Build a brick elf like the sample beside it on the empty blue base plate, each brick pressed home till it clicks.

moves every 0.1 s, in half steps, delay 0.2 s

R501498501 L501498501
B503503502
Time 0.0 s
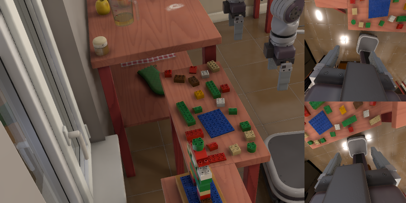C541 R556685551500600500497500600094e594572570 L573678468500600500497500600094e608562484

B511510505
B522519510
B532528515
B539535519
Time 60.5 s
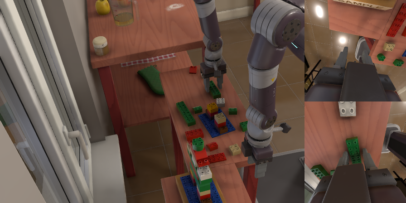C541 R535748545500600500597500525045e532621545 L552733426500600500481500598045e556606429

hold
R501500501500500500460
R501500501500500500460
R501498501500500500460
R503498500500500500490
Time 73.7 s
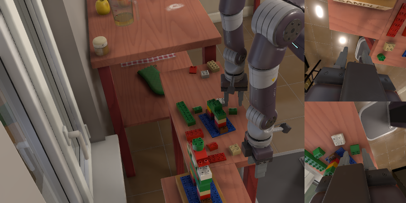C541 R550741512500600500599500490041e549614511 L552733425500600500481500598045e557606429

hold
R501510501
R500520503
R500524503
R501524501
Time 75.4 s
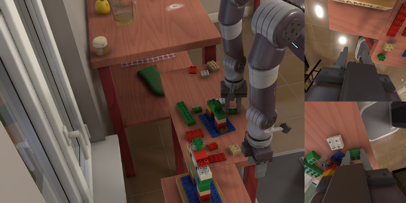C541 R549748512500600500600500491030e548621510 L552733425500600500481500598045e556606429

R484440518500490500500
R469418528500478500500
R456410532500470500500
R449414527500468500500
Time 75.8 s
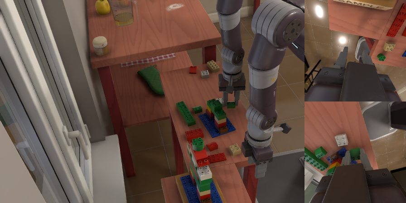C541 R546736515500600500600500499030e546609515 L552733425500600500481500598045e556606429

R443428497501468499500
R441450465501470499500e510466508 Le499500499
R449482447500474500500
R467508446500478500500
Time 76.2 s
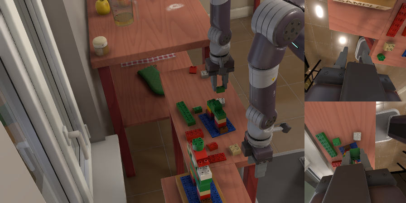C541 R535722515500600500598500520030e545597522 L552732426500600500481500598045e557606429

R483518464
R496520487499496501500
R501512499
hold
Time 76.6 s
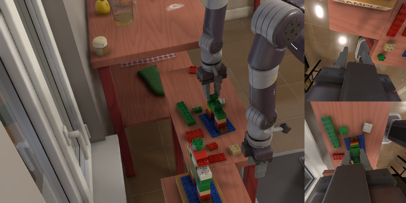C541 R529724506500600500595500532030e546600518 L552733425500600500481500598045e556606429

hold
hold
R501500499
R503502497
R501504499
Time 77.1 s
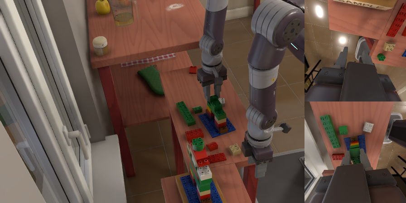C541 R529725506500600500595500532030e546600518 L552733425500600500481500598045e556606429

R501504501
R501506501
R503506503
R503510503
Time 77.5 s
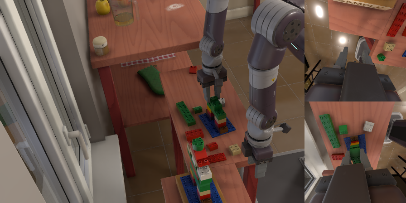C541 R529726505500600500595500532030e546602517 L552733425500600500481500598045e556606429

R501512501
R501514501
R501516501
R501518501
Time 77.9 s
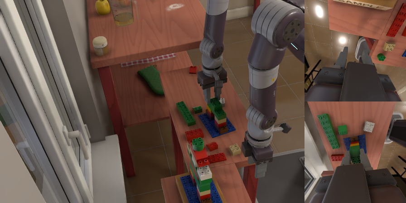C541 R529728505500600500595500532030e545603517 L553733425500600500481500598045e556606429

R501516501
R501508501
R501500501
R501498501
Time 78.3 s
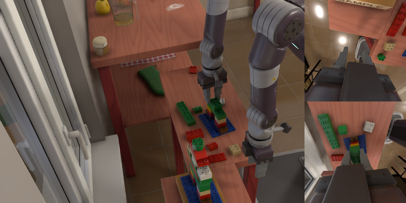C541 R529728505500600500595500532030e545603517 L553733426500600500481500598045e556606429

hold
hold
hold
R503498503500500500514
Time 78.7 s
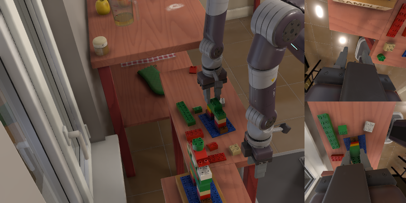C541 R529728505500600500595500532030e545603517 L552733425500600500481500598045e556606429

hold
hold
hold
R501496501
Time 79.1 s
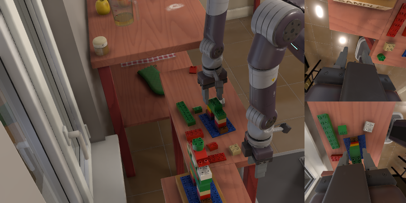C541 R529728505500600500595500532044e545603517 L552733425500600500481500598045e556606429

R501484501
R498468504
R491444511
R481436520500502500500
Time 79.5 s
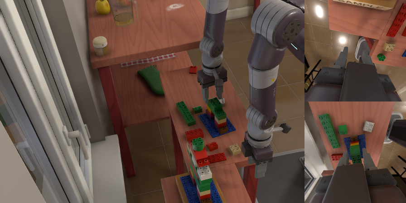C541 R529724505500600500595500532044e546600518 L552733425500600500481500598045e556606429

R464482535500506500500
R453540546500506500497
R453574546500506500500
R460582539
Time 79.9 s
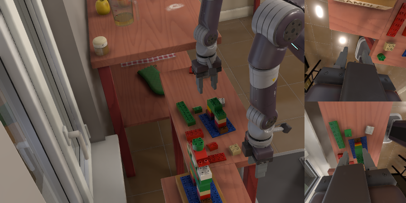C541 R522721512500600500596500529041e543598524 L553733425500600500481500598045e556606429

R473576527501504501500
R488564516
R497546508500502503500
R500528503
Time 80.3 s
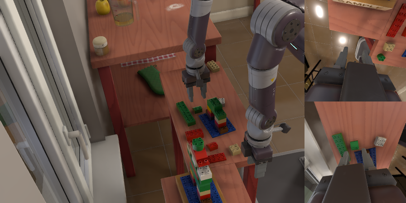C541 R515737518501600500596499527041e536613527 L552733425500600500481500598045e556606429

R501512501
R501504501
R501500501
hold
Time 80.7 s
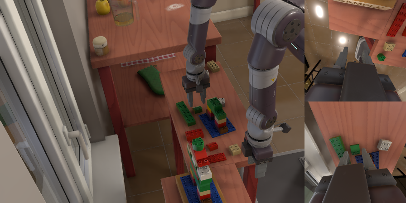C541 R515741518500600500597500526041e535617527 L552733425500600500481500598045e556606429

R501500501
R501508501
R501518501
R501524501
R501526501
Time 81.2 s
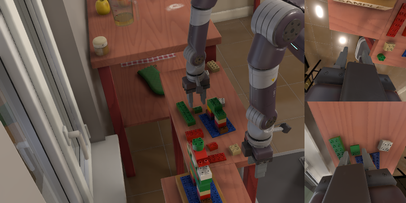C541 R515743518500600500597500526041e535619527 L552733425500600500481500598045e556606429

R501520501
R501514501
R501506501
R501502501
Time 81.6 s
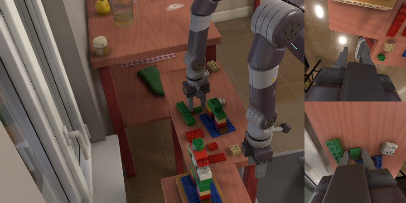C541 R515748518500600500597500526041e534624526 L552733425500600500481500598045e556606429

R501498501500502500460
R501498501
hold
hold
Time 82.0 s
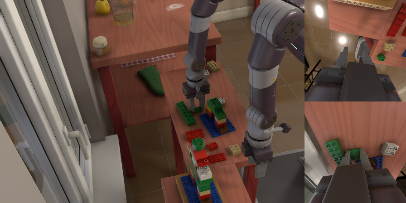C541 R515749518500600500597500525030e534624526 L552733425500600500481500598045e556606429

R501496501
R503482500
R501470499500496500500
R502468496500486500500
R505472493500474500500
R505476490500466500500
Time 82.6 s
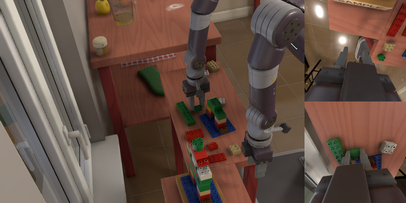C541 R515745517500600500596500528030e535620526 L552733425500600500481500598045e556606429

R503480489499462499500
R501480489499462499500
R503482489500464500500
R505482487500464500500
